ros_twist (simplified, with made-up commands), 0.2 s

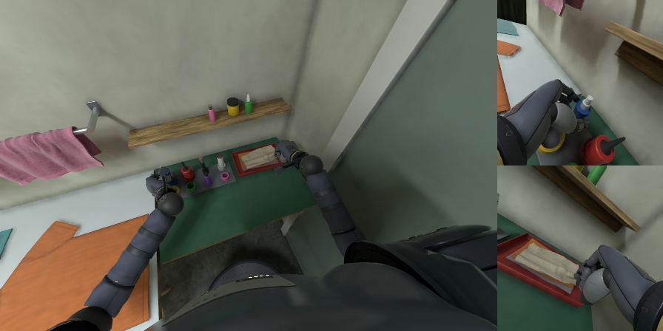R 560 -249 76, 40 10 -91, 91 6 41, 0, tips 21 44 80, 18 48 124, 6 44 74, -10 40 66, -23 39 59. L 569 228 78, 83 -20 -53, -23 -97 0, 16, tips 15 -26 124, 15 -69 126, 7 -45 62, -10 -43 56, -22 -42 51. Base. Camera 122 -17 651, 58 -14 -81, -23 -97 0

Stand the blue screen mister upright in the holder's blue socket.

right_twist: {linear: {x: 0.000, y: 0.000, z: 0.000}, angular: {x: 0.00, y: 0.00, z: 0.00}}
right_gripper: {position: 0.000}
right_thumb: {thumb_x: 0.000, thumb_y: 0.000, thumb_z: 0.000}
right_index: {index_x: 0.000, index_y: 0.000, index_z: 0.000}
right_middle: {middle_x: 0.000, middle_y: 0.000, middle_z: 0.000}
right_ring: {ring_x: 0.000, ring_y: 0.000, ring_z: 0.000}
right_little: {little_x: 0.000, little_y: 0.000, little_z: 0.000}
left_twist: {linear: {x: 0.000, y: 0.000, z: -0.020}, angular: {x: 0.00, y: 0.00, z: 0.00}}
left_gripper: {position: 0.001}
left_thumb: {thumb_x: 0.000, thumb_y: 0.000, thumb_z: 0.000}
left_index: {index_x: 0.000, index_y: 0.000, index_z: 0.000}
left_middle: {middle_x: 0.000, middle_y: 0.000, middle_z: 0.000}
left_ring: {ring_x: 0.000, ring_y: 0.000, ring_z: 0.000}
left_little: {little_x: 0.000, little_y: 0.000, little_z: 0.000}
cmd_vel: {linear: {x: 0.000, y: 0.000}, angular: {z: 0.00}}
